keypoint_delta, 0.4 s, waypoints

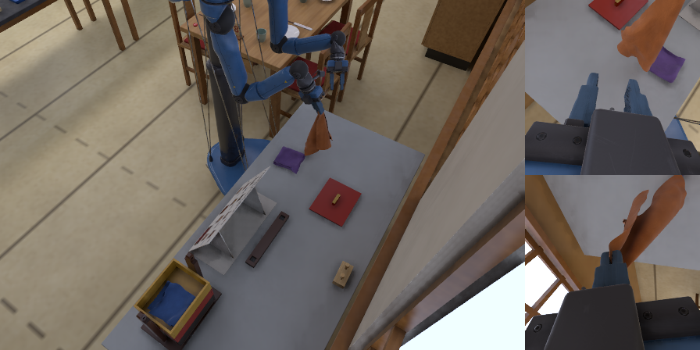R 251 1188 1186, 48 87 -15, -70 47 54, 2. L 353 1231 1381, 0 66 -75, -100 3 2, 36. Base. Camera 1531, 0 82 58, 100 0 0

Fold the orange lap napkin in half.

R504486512499495485505493479 L516559510475453475475457465 B500500500
